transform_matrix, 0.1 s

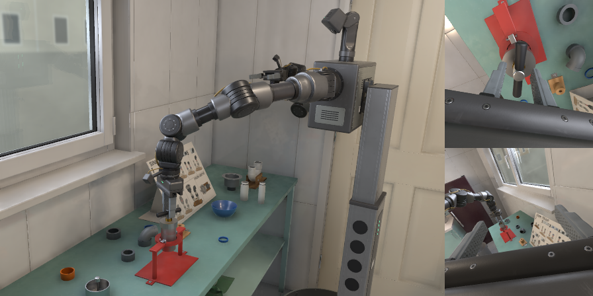R 446 -17 610, 35 94 -7, 93 -35 -9, 110. L 389 764 210, 0 0 -100, 87 -49 0, 40. Camera -394 1822 779, 47 -84 -25, -87 -50 5
right matrix: 0.112 0.932 0.345 0.446 0.033 -0.351 0.936 -0.017 0.993 -0.093 -0.070 0.610; gripper: 0.110
left matrix: 0.491 0.871 0.000 0.389 0.871 -0.491 -0.004 0.764 -0.004 0.002 -1.000 0.210; gripper: 0.040

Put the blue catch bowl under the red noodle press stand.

right matrix: 0.112 0.932 0.345 0.446 0.034 -0.350 0.936 -0.017 0.993 -0.093 -0.070 0.610
left matrix: 0.491 0.871 0.000 0.388 0.871 -0.491 -0.004 0.763 -0.003 0.002 -1.000 0.225
